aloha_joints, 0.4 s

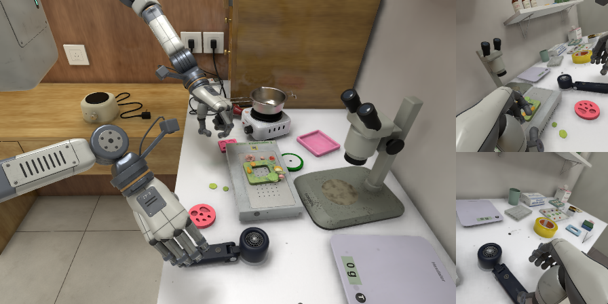R joints -19 28 -23 116 151 76 -69, 347 -251 850, 36 7 -93, 41 -91 8, 55, tips 14 12 125, 21 82 125, 4 82 125, -12 82 122, -27 84 109. L joints 55 42 -101 89 32 -1 51, 423 22 867, -1 -42 -91, -75 61 -27, 11, tips 18 -28 106, 18 -65 108, 6 -43 74, -10 -40 66, -21 -39 60. Torso joints 687. Camera 355 -574 1310, 13 76 -63, 99 -15 2
[0.952, 0.730, -1.761, 1.549, 0.564, -0.020, 0.890, 0.12, 0.018, -0.028, 0.106, 0.018, -0.065, 0.108, 0.006, -0.043, 0.074, -0.010, -0.040, 0.066, -0.021, -0.039, 0.060, -0.330, 0.491, -0.406, 2.022, 2.633, 1.329, -1.207, 0.58, 0.014, 0.012, 0.125, 0.021, 0.082, 0.125, 0.004, 0.082, 0.125, -0.012, 0.082, 0.122, -0.027, 0.084, 0.109, 0.687]

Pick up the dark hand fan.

[0.951, 0.730, -1.761, 1.549, 0.564, -0.020, 0.890, 0.12, 0.018, -0.028, 0.106, 0.018, -0.065, 0.107, 0.006, -0.043, 0.074, -0.010, -0.040, 0.066, -0.021, -0.039, 0.060, -0.199, 0.427, -0.437, 1.809, 2.654, 1.300, -1.239, 0.57, 0.015, 0.012, 0.124, 0.021, 0.082, 0.125, 0.004, 0.082, 0.125, -0.012, 0.082, 0.122, -0.027, 0.084, 0.109, 0.687]
